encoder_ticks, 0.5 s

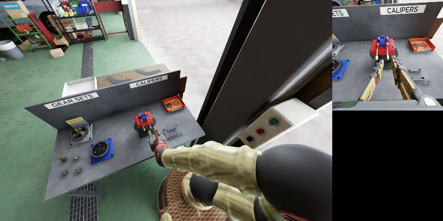R joints -39 -44 62 132 -123 35 -30, 413 138 244, 83 5 -56, 7 -100 0, 26. Torso joints 246. Camera 42 167 931, 59 -20 -79, -32 -95 0
1609,1547,2759,3546,643,2442,1706,26,246

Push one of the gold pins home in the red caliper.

1621,1549,2782,3528,622,2439,1719,26,246
